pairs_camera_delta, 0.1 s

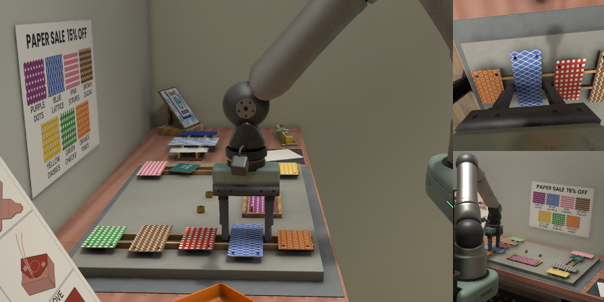R 35 142 986, 1 97 25, -100 0 6, 62. Base. Camera 422, -1 -97 -24

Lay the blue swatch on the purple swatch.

position x=+0 y=+0 z=+0 rotation rx=-0.4 ry=+0.1 rz=-0.3 grip=-3 | base forward=+0 left=+0 turn_left=+0.0
